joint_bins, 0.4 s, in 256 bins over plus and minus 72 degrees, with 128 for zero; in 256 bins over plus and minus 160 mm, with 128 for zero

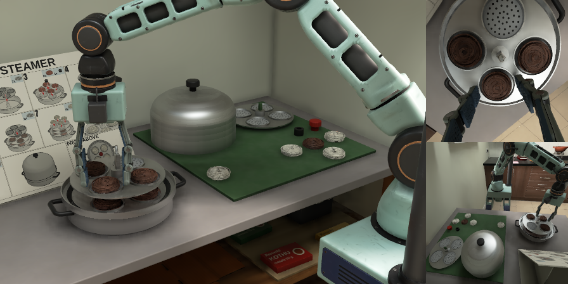R joints -27 40 21 74 -14 69 80, 479 378 109, 0 0 -100, -52 -86 0, 68. Torso joints 212. Base. Camera -507 824 636, 75 -54 -40, -58 -81 0

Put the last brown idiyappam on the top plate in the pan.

133 118 128 127 132 139 123 133 128 128 128 128
